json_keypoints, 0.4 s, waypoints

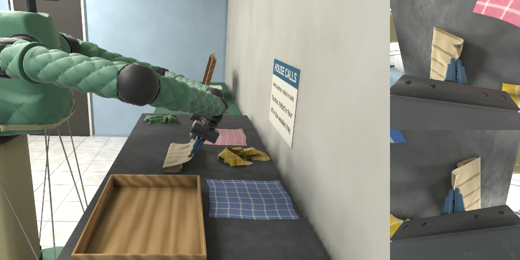R 720 -96 921, -43 0 -90, -90 0 43, 2. L 715 99 922, -43 0 -90, 90 0 -43, 2. Base. Camera 720 -1458 1431, 0 96 -29, 100 0 2
{"right": {"points": [772.1, -95.1, 1029.3, 730.3, -95.6, 916.3, 710.4, -95.7, 925.8]}, "left": {"points": [767.4, 98.6, 1030.0, 725.1, 98.6, 917.2, 705.4, 98.6, 926.7]}, "base": [0.0, 0.0, 0.000]}

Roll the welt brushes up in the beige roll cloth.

{"right": {"points": [801.7, -96.1, 996.5, 752.8, -96.3, 886.5, 735.3, -96.4, 896.1]}, "left": {"points": [795.1, 98.1, 996.2, 746.0, 98.2, 886.2, 728.5, 98.2, 895.9]}}
